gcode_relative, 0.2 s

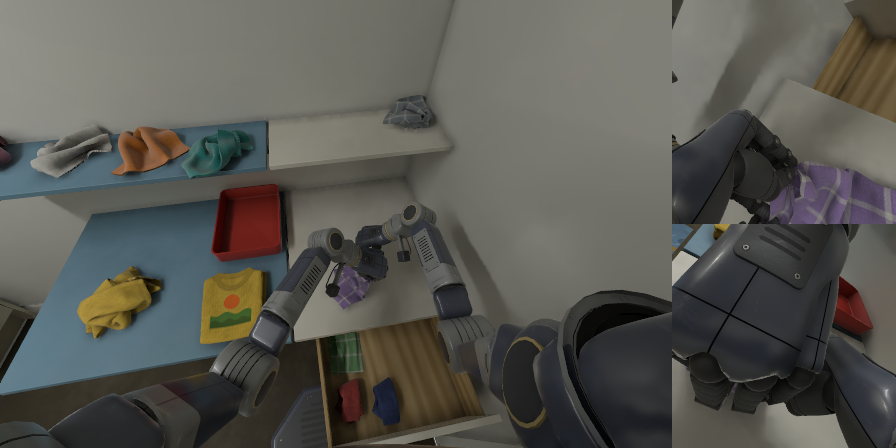R 508 -185 837, 0 0 -100, 34 94 0, 0, tips 22 51 120, 22 62 127, 4 43 120, -12 48 121, -27 50 109. L 429 -183 851, 19 -15 -97, 35 93 -7, 0, tips 13 -39 123, 21 -49 125, 5 -44 124, -12 -47 122, -27 -49 109. Base. Head -10 52. Camera 113 -19 1549, 60 -10 -79, -17 -98 0

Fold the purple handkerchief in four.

T1 G91 G1 X-1.6 Y-5.2 Z-7.5
T2 G91 G1 X-2.2 Y-5.8 Z-9.6
